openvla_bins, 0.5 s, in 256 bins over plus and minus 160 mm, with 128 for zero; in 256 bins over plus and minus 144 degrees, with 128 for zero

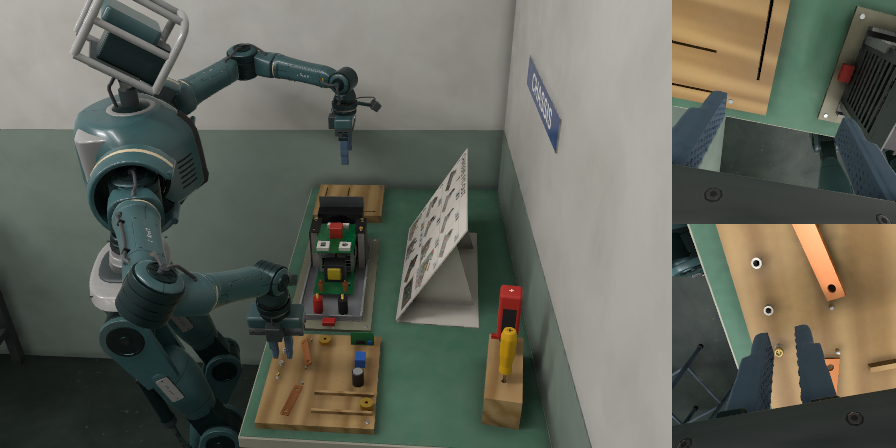R -112 269 1397, 7 79 60, 99 0 -12, 18. L 30 -198 1855, 5 86 51, -11 51 -85, 84. Base. Camera 995, -4 -86 -51

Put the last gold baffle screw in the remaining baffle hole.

119 144 115 128 128 128 43 128 128 128 128 128 128 195 128 128 128
